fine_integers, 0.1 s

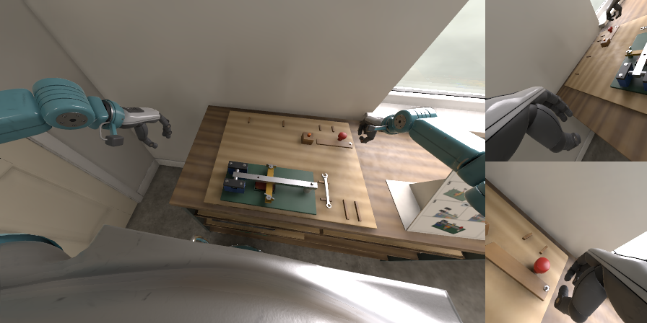R 658 -402 64, 0 0 -100, 100 -4 0, 4, tips 18 33 106, 18 61 108, 6 44 74. L 411 320 199, 0 0 -100, -94 34 0, 33, tips 15 -23 124, 23 -70 126, 7 -71 126. Base. Camera 130 12 588, 53 9 -85, 17 -99 0
65782,-40154,6390,-22674,-21713,43,398,1755,3323,10637,1817,6074,10820,622,4367,7395,41097,32035,19942,-18032,25692,-27,3325,1514,-2261,12441,2347,-7044,12567,669,-7128,12570,0,0,0

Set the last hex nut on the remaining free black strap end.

65768,-40138,6390,-22692,-21704,57,394,1750,3284,10621,1807,6083,10827,618,4372,7442,41105,32062,19916,-18034,25692,-29,3313,1501,-2226,12441,2343,-7037,12568,665,-7149,12567,6,19,6
